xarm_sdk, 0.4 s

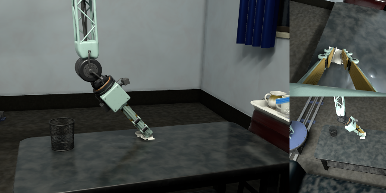R 966 73 30, 65 10 -76, 15 -99 0, 35. Camera 688 -1169 489, 21 95 -25, 98 -21 2
arm.set_servo_cartesian([966.5, 73.4, 30.2, 179.9, -40.9, 8.8])
arm.set_gripper_position(170)

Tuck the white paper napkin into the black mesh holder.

arm.set_servo_cartesian([966.2, 73.4, 26.8, 180.1, -40.6, 8.8])
arm.set_gripper_position(74)
